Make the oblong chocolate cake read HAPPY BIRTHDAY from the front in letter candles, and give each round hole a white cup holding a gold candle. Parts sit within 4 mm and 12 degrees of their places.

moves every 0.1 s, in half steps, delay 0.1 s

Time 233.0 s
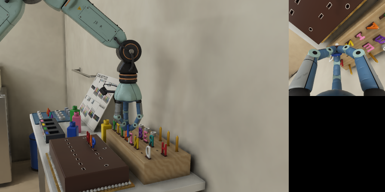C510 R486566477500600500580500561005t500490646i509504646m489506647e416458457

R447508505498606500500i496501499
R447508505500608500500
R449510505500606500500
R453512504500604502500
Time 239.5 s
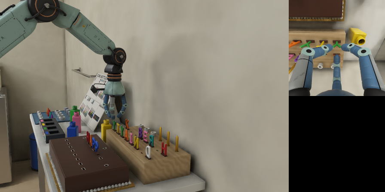C510 R469573540500600500507500600026t500479646i518511647m482510646e413469487

R500536498
R500546500
R500546500t500505500i495497500m505497500
R498536500t500501500i498499499m502499499
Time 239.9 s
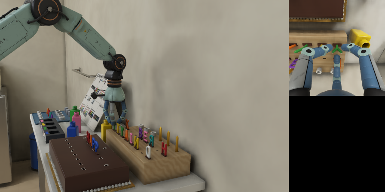C510 R469580539500600500507500600026t500479646i518511647m482510646e415472488

R500520500t500504498i494496497m506496497
R500510500t500504500i496497500m504498500
Rt500503501i498498501m502499501
Ri499499502m501499502
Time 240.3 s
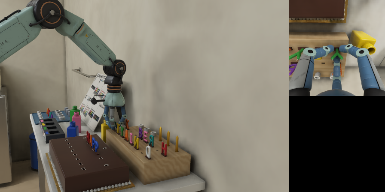C510 R469585539500600500507500600014t500484646i513507646m487507645e416474489

Rt500504501i497498501m503498501
Rt500502499i497499499m503498499
Rt500506497i492496496m507496496
R500494500t500502499i497499499m503499499
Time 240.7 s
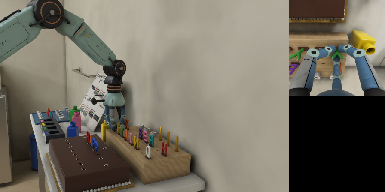C510 R469585539500600500507500600008t500487646i510506647m490506646e416474489

R500486500t500505498i494497497m506497497
R500476500i494496497
R500466500t500505498m506496497
R500454500
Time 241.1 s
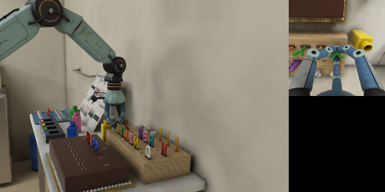C510 R469581539500600500507500600005t500489646i509505646m491505646e416473489

R500444498
R500434486
R498428469i494497497
R498434443
